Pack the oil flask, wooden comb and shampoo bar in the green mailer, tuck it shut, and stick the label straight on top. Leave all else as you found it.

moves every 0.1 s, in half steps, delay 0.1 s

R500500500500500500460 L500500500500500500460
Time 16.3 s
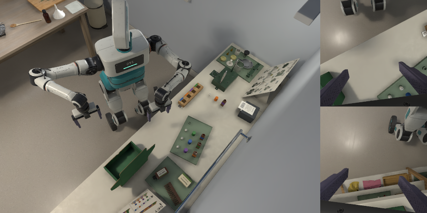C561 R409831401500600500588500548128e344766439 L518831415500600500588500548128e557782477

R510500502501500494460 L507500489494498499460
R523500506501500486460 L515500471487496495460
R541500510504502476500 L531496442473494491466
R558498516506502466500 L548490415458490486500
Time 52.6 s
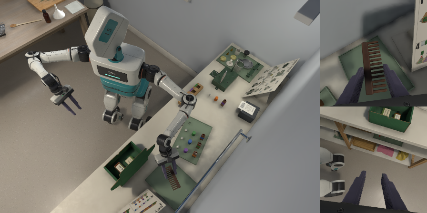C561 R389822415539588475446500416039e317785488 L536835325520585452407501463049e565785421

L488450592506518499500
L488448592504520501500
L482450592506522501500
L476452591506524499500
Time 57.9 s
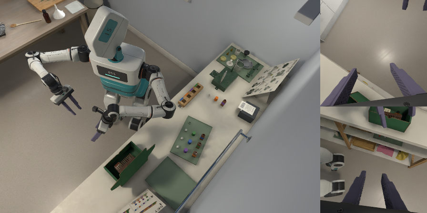C561 R389822415539588474446500416039e317785488 L420821378451586485512523597084e527777398

L493496504
hold
L500500500
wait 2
B503500493
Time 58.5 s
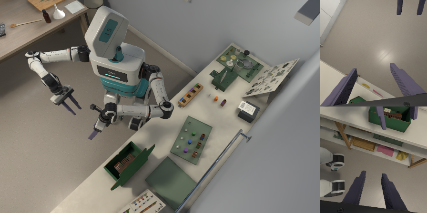C561 R389822415539588474446500416039e317785488 L418820379450586487516524596084e525777398

B508500482
B514500469
L496502499 B519499457
R498500500 B523499446
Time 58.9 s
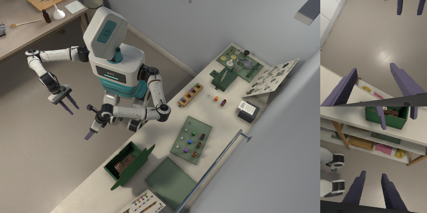C561 R382822415537588472440500420039e315785495 L408820378449586490522524594084e513777387

R498500501 B527498438
B530498432
L498500500 B531498428
B532498427
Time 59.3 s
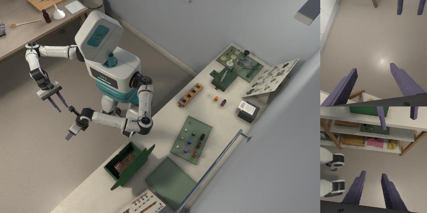C561 R361822420531588465425500433039e311785512 L379820378449586500541524588084e482777365

R500500502 B532498427
B530498430
B528498436
B525499443
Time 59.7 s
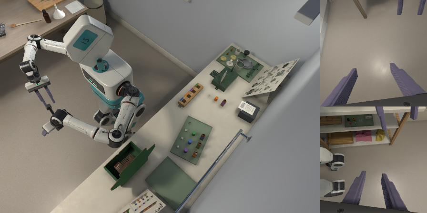C561 R339822430523588459413500451039e311785530 L348820385450586512559524577084e446777350

B521499452
B516499463
L502500500 B510499476
R500500498 B504500489
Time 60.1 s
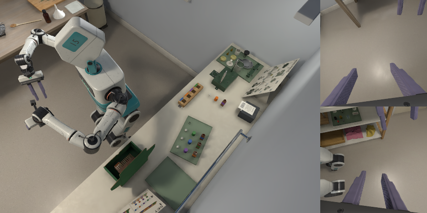C561 R327822438517588456407500464039e312785540 L329820392452586518569524568084e426777345

R503500497 L505498497 B503500503
B508501519
B516501535
B522501548
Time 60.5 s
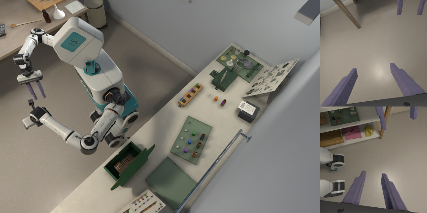C561 R326822433518588456408500461039e306785531 L330820388451586517567524570084e430777342

R499500496 B527501558
L502502499 B530502565
B531502568
B530502566
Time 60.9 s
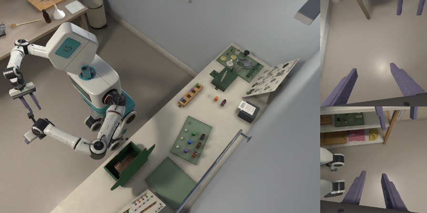C561 R325822406526588461417500445039e287785497 L338820362449586508553524581084e446777336

L500498500 B527501560
B522501551
L500498502 B517501538
B510500523
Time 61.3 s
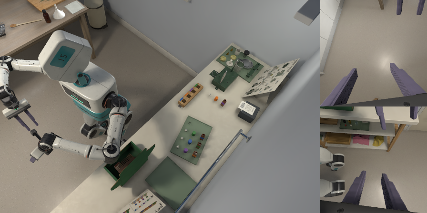C561 R329822383532588466427500432039e278785472 L349820342448586500539524589084e457777334

L497500503 B503500509
R499498506 B499500506
R499498504 B497500512
B496500521
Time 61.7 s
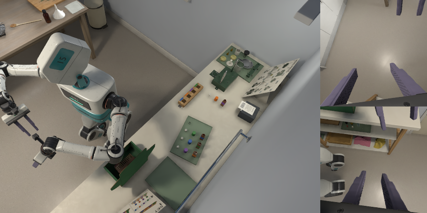C561 R331822378533588467430500429039e276785464 L352820337449586497535524591084e461777334

L502500499 B495500530
B494500538
R502500499 B493500545
B492499551
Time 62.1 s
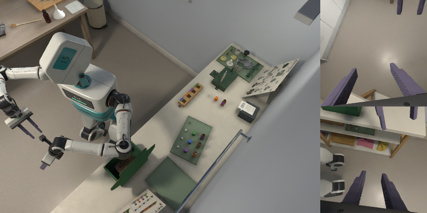C561 R340822372537588471438500422039e277785449 L366820334449586492525524594084e476777343

B491499558
L500500500 B490499563
B489500568
L502500500 B488500572
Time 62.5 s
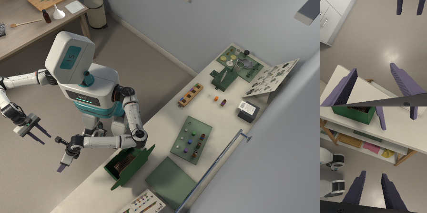C561 R358822364541588478453500412039e282785427 L390820331451586483508524597084e498777362

L502500500 B487499576
B487499578
R500500500 B487499579
B487499580
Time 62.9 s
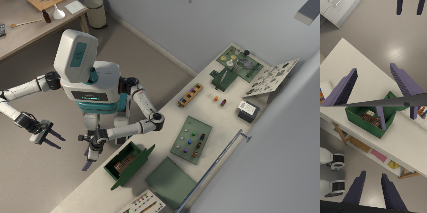C561 R382822359545588489475500403039e293785402 L421820335457586471485524596084e519777390

B487499581
B487499580
B487499577
B487499574
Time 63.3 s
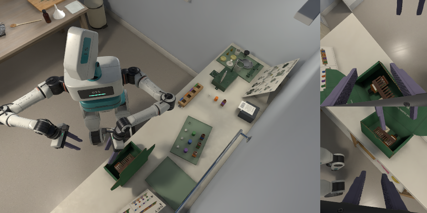C561 R408822360547588500500500400039e311785380 L452820346465586462461524589084e533777424

B488499571
B489499568
B490499563
B491500557
